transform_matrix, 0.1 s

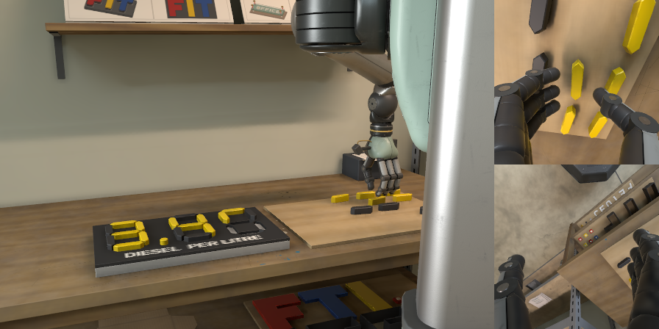R 397 -145 277, 0 0 -100, 0 100 0, 126, tips 0 -75 145, 23 74 147, 0 74 147, -23 74 147. L 645 167 58, 0 0 -100, 74 67 0, 40, tips 0 30 145, 23 -28 147, 0 -28 146, -23 -28 146. Base. Camera -683 144 425, 93 28 -23, 29 -96 -1
right matrix: -1.000 0.000 -0.002 0.397 0.000 1.000 -0.001 -0.145 0.002 -0.001 -1.000 0.277; gripper: 0.126; thumb: 0.000 -0.075 0.145; index: 0.023 0.074 0.147; middle: 0.000 0.074 0.147; ring: -0.023 0.074 0.147
left matrix: -0.671 0.742 -0.002 0.645 0.742 0.671 0.003 0.167 0.003 0.000 -1.000 0.058; gripper: 0.040; thumb: 0.000 0.030 0.145; index: 0.023 -0.028 0.147; middle: 0.000 -0.028 0.146; ring: -0.023 -0.028 0.146
base: 0.000 0.000 0.000

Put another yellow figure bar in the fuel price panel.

right matrix: -1.000 0.000 -0.002 0.397 0.000 1.000 -0.002 -0.146 0.002 -0.002 -1.000 0.277
left matrix: -0.677 0.736 -0.003 0.645 0.736 0.677 0.003 0.166 0.004 0.000 -1.000 0.049; gripper: 0.033; thumb: 0.000 0.025 0.145; index: 0.023 -0.023 0.147; middle: 0.000 -0.023 0.146; ring: -0.023 -0.023 0.146
